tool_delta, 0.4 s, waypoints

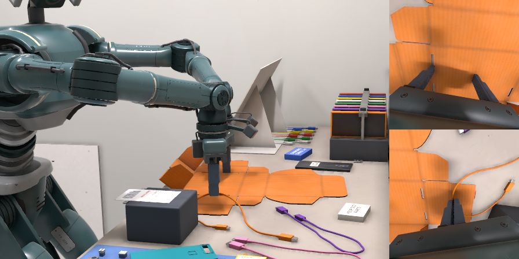R 30 391 1312, 0 100 -2, 8 -2 -100, 3. L 56 416 1549, 1 100 -1, -32 -1 -95, 90. Base. Camera 432, -1 19 98, 100 3 0

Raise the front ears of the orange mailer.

R500500500500500500501 L487492504500499504501 B500500500
